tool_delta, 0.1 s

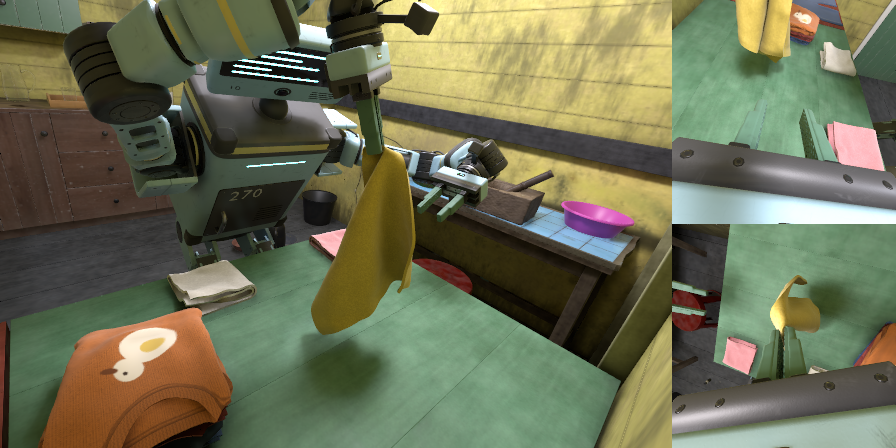R 64 78 461, 33 94 4, -35 16 -92, 4. L 235 235 647, -67 48 -56, -64 1 77, 40. Base. Camera 1203, 5 41 91, 99 -12 0

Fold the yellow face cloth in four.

R500499497500499485499 L502500502499501500500 B500500500
